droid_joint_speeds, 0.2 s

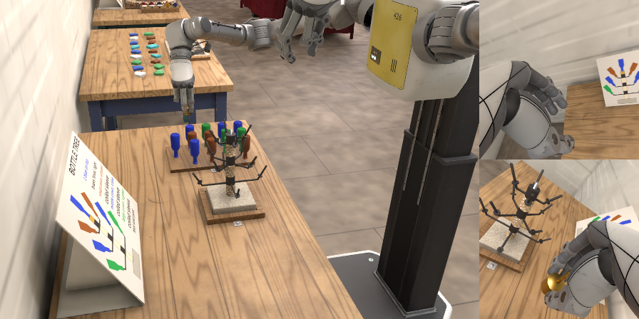R joints 50 46 -36 93 89 -77 -38, 671 -188 1014, 0 0 -100, 14 99 0, 20, tips 15 27 134, 25 63 136, 6 63 135, -11 46 60. L joints 105 102 -77 109 -89 80 -120, 528 382 1346, 7 -15 -99, -91 -42 0, 39, tips 14 -23 134, 26 -78 136, 7 -78 136, -11 -43 71. Torso joints 811. Base. Camera 825 1168 1577, -20 -85 -48, -97 22 1

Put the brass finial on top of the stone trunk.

[0.22, -0.16, -0.06, 0.23, 0.21, -0.28, -0.11, 0.96, 0.000, 0.000, 0.000, 0.000, 0.000, 0.000, 0.000, 0.000, 0.000, 0.000, 0.000, 0.000, 0.00, -0.01, 0.00, 0.00, 0.00, 0.01, 0.01, 0.62, 0.000, 0.000, 0.000, 0.000, 0.000, 0.000, 0.000, 0.000, 0.000, 0.000, 0.000, 0.000, 0.000, 0.000, 0.000, 0.00]
